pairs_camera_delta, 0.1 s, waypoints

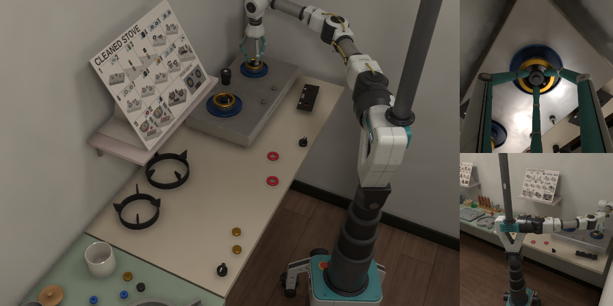R 113 -423 2296, 1 70 71, 94 23 -24, 34, tips 0 -24 199, 21 11 200, -20 11 199. Base. Camera 1434, 0 -71 -70

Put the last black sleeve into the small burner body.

position x=+0 y=-10 z=-9 grip=+12 thumb thumb_x=+0 thumb_y=-5 thumb_z=+0 index index_x=+5 index_y=+3 index_z=+0 middle middle_x=-7 middle_y=+4 middle_z=+0 | base forward=+0 left=+0 turn_left=+0.0
